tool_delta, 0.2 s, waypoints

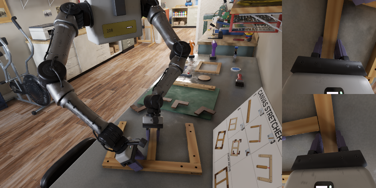R -55 591 480, 55 83 -8, -14 0 -99, 39. L 12 591 616, -8 84 -54, -99 0 14, 35. Camera 615, -4 49 87, 100 8 0

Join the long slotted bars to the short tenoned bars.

R500500500500500500461 L501500500500500500514
